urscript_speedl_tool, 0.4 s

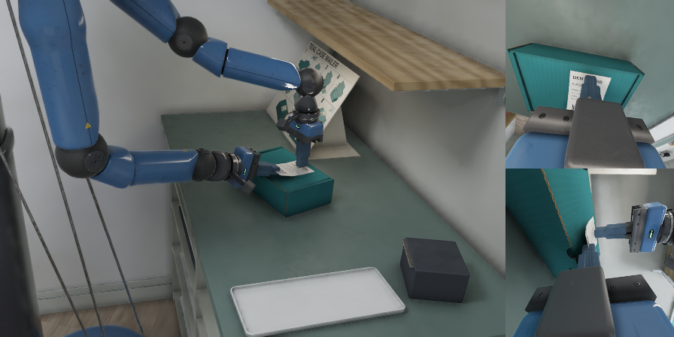R 85 646 1271, 81 28 52, 23 -96 15, 0. L 165 645 1322, 2 100 1, 55 0 -84, 0. Base. Camera 735, 2 45 89, 100 -5 0

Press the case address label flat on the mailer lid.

speedl(in_tool([0.000, 0.008, -0.005, 0.00, 0.00, 0.00]), a=5) # right
rq_move(222) # right
speedl(in_tool([-0.002, -0.001, 0.022, -0.02, 0.02, 0.00]), a=5) # left
rq_move(255) # left
set_base([0.000, 0.000, 0.000])
